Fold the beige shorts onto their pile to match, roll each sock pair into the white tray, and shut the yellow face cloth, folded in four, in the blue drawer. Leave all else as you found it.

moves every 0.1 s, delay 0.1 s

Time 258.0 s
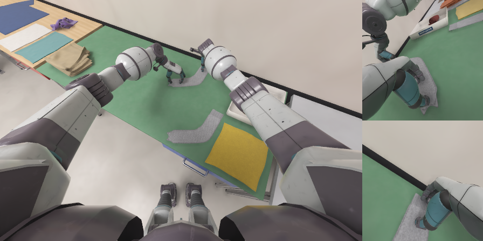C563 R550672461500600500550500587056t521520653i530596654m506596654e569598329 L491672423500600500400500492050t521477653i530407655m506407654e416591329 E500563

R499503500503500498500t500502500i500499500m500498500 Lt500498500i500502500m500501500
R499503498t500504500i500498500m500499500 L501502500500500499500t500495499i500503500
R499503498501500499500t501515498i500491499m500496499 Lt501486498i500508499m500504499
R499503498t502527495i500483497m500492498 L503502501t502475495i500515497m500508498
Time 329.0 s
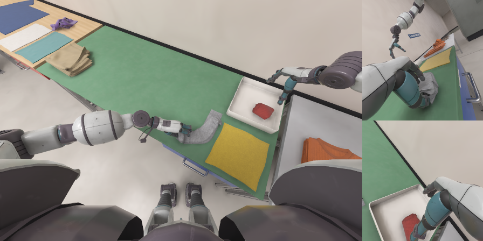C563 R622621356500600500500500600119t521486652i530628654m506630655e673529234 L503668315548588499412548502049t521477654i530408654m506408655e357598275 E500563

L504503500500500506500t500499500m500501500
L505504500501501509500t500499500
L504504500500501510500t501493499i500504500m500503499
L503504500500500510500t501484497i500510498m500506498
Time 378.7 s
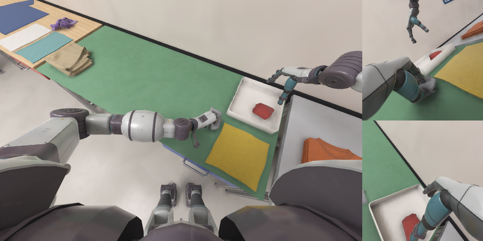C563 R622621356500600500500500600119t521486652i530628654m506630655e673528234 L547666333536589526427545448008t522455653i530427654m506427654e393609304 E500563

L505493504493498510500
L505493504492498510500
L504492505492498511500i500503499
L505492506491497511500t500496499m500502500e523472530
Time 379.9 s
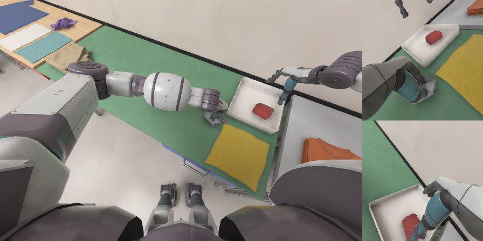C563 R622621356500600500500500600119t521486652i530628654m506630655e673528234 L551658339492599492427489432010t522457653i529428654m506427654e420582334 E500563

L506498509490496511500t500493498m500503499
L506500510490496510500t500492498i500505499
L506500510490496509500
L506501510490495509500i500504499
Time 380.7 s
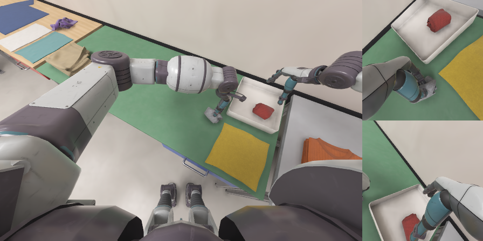C563 R622621356500600500500500600119t521486652i530628654m506630655e673528234 L555658346470587462444451433009t521456653i530428655m505427654e442576340 E500563

L506502511491496508500
L505504510491496507500
L505503511492496507500t500497499
L504504511494496506500
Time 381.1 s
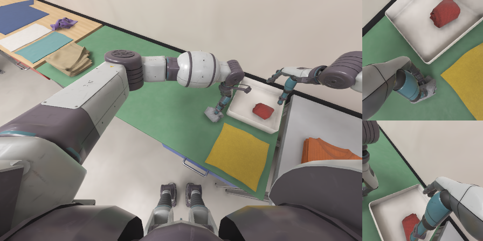C563 R622621356500600500500500600119t521486652i530628654m506630655e673528234 L557659350463577448454437438009t521457654i530428655m505427655e452576340 E500563

L505505511495497505500
L504506511495497504500i500501500
L504507510495497503500
L504507510495497503500t500498500e518512493
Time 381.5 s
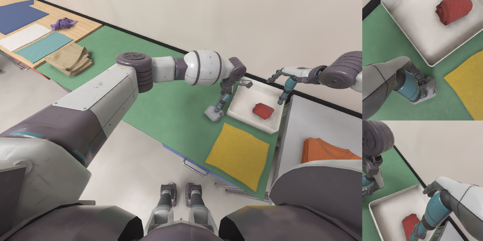C563 R622621356500600500500500600119t521486652i530628654m506630655e673528234 L559661354461570440462428442009t521457654i530428655m505427655e461577339 E500563

L503508509495497503500e518515492
L503508508496497503500e518511493
L503507508497497503500m500502500
L503505505498498502500t500497499
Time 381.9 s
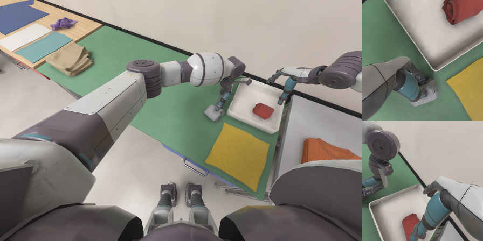C563 R622621356500600500500500600119t521486652i530628654m506630655e673528234 L560664357461563433468423445010t521458654i530428655m505427655e469582336 E500563

L501503502499500501500
hold
hold
hold
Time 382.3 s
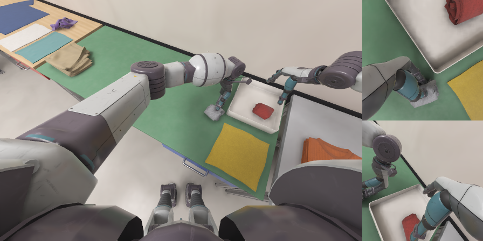C563 R622621356500600500500500600119t521486652i530628654m506630655e673528234 L560665358461562432469421447009t521457654i530428655m505428655e472582335 E500563

L501500502
L503500505
L504500506
L503500505
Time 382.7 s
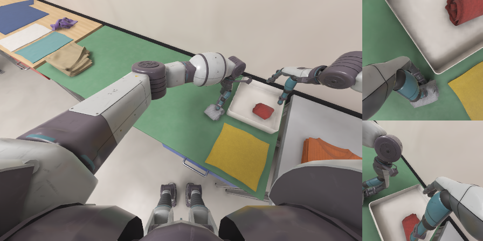C563 R622621356500600500500500600119t521486652i530628654m506630655e673528234 L561665360461562432469421446009t521457654i530428655m505428655e473582335 E500563

L502499503504500498500t500498499m501501499
L501499502507500496500i500500499m501500499
L500499502509500494500t500503500i500496500m500496500
L500499502509499494500t501500500i500499500m500499500
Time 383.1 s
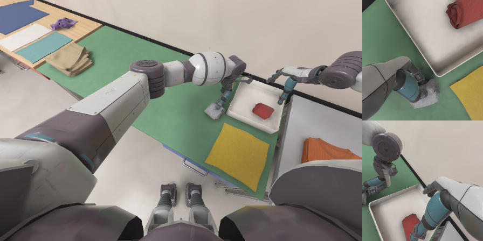C563 R622621356500600500500500600119t521486652i530628654m506630655e673528234 L562665361463567436466426442010t521458654i530428655m506427655e472582336 E500563

L500499502510499494500t501503500i500496500m500497500
L501499502510500495500t501500499i500499499m500499499
L501500502509500495500t500504499i500496500m500495499
L502499502509500495500t500501499i500499500m500499500
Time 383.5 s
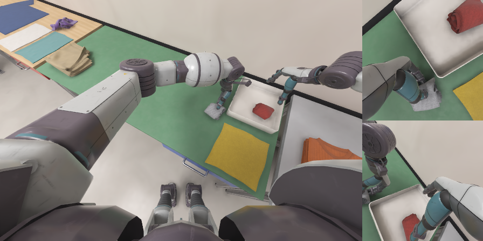C563 R622621356500600500500500600119t521486652i530628654m506630655e673528234 L563664363469579447461438432016t522460653i530424654m506424654e463581337 E500563

L501500501509500494500t500504500i500496500m500497500e483497503
L501499501509500494500
L500499502509500494500t500505500i500494500m500495500
L501499502509500495500t500502500i500498500m500498500
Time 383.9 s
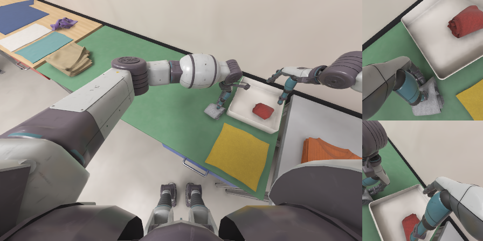C563 R622621356500600500500500600119t521486652i530628654m506630655e673528234 L564665364476587458457451424024t521464653i530420654m506420654e456580338 E500563

L501500502509500495500t500504500i500496500m500495500
L501500501509500494500t500502500i500498500m500498500
L501500501509500494500t500505500i500495500m500495500
L500498502509500495500t500502500i500498500m500498500
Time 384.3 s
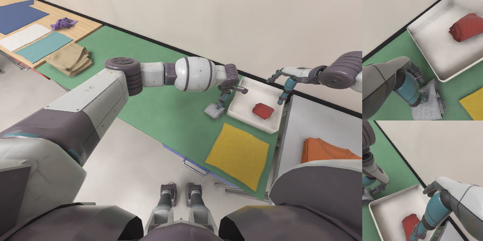C563 R622621356500600500500500600119t521486652i530628654m506630655e673528234 L564665365483594470453465419032t521468653i530416654m506416654e450581338 E500563

L501492502508500496500t500505500i500496500m500496500
L501486503506500497500t500507500i500494500m500494500
L501481504506500496500t500509500i500491500m500491500e491491504
L500480503506500496500t500501500i500499500m500499500
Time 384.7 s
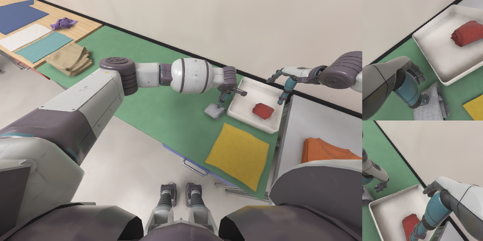C563 R622621356500600500500500600119t521486652i530628654m506630655e673528234 L565661367488597480452477416045t521475653i530409654m506409654e446581339 E500563

L498479502506500496500t500502500i500499500m500499500
L495478501506500496500t500504500i500496500m500496500
L490477499506500497500t500509500i500492500m500491500
L484476497506500497500t500510500i500491500m500491500e476489502
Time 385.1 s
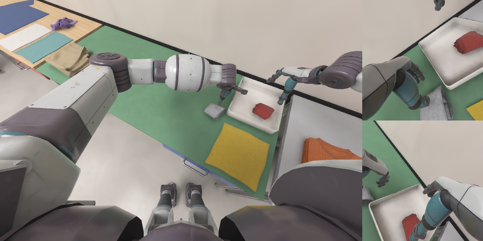C563 R622621356500600500500500600119t521486652i530628654m506630655e673528234 L564651368494599489451488414054t521479653i530405654m506404654e440577340 E500563

L475475495506500497500i500494500m500494500e467488500
L467475494506500497500e460489497
L461477493505500497500e454491494
R498500500 L457479492505500497500e450491491
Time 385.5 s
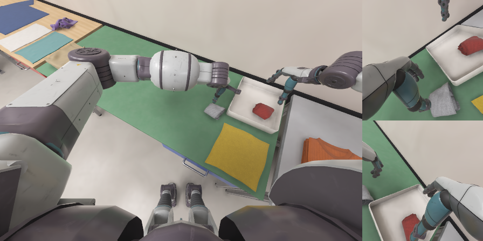C563 R622621356500600500500500600119t521486652i530628654m506630655e673528234 L553641366499600499450498413070t521487653i530397654m506397654e427573339 E500563

R491501499501503500500 L454482493506500496500e448493487
R483502498502506500500 L454485495506500497500e449493484
R476505497502508499500 L455490497504498498500e454494483
R472505498503509499500 L457492499502497499500e459494483
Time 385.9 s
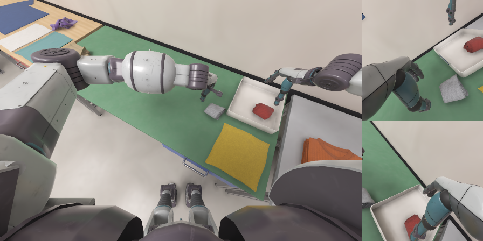C563 R618622356500600502505498600119t521486652i530628654m506630655e674531234 L535634364504600508451509414070t521488653i530397654m506397654e406570334 E500563

R469506498503510499500 L458495501501496500500e461493483
R466507497504511499500 L457495502500496500500e462492482
R463508497504512499500 L456494503500496500500e462491479
R461509496504512499500 L455495504501496500500e462492477
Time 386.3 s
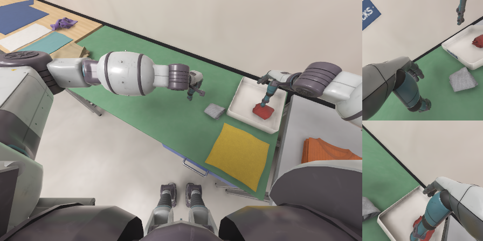C563 R604624355501600507520493598119t521486652i530628654m506630655e672549237 L516631364505599510456511411070t521488653i530397654m506397654e388567327 E500563

R460508496503512498500 L456496505501496500500e464491477
R459510496502512498500 L457498505500496500500e466491476
R459511497501512498500 L459497506500496500500e468491475
R461511497501511499500 L460497507501497500500e470491475
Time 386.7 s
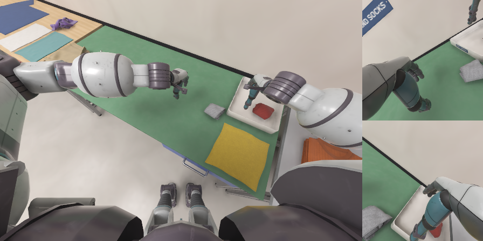C563 R588628354504599511537488592119t521486652i530628654m506630655e665578244 L498629366505599511461512409070t521488653i530397654m506397654e373564317 E500563

R464512496500510499500 L462500506501497500500e472492476
R467511496500509498500 L465500506501497500500e475492478
R471509497500508498500 L469498506501497499500
R475508498500506499500e474527519 L473500505
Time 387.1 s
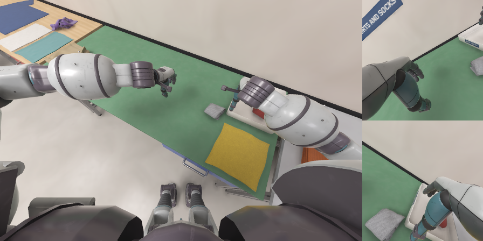C563 R574632352506599512550487586119t521486652i530628654m506630655e651601254 L483628369505599513465514407070t521488653i530397654m506397654e362561307 E500563

R485506499500504499500 L483501503500499500500
hold
hold
hold
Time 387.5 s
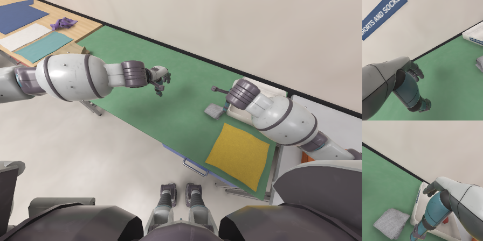C563 R569634352508599512554486583119t521486652i530628654m506630655e644608259 L477629370505599513466514407070t521488653i530397654m506397654e357559301 E500563

hold
hold
R496503501
R492507502
